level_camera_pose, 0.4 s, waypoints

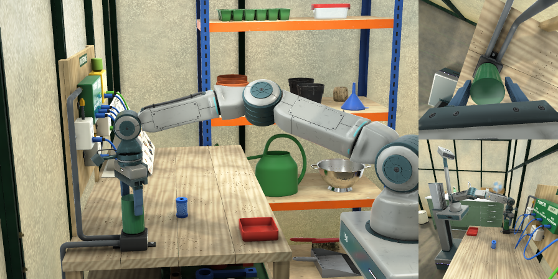R -216 535 1437, 0 100 1, -53 -1 85, 68. Base. Camera 650, 0 24 97, 100 2 0
R446634609500600501447499585068 B500500500

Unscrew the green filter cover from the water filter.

R446634609501600501450499586028
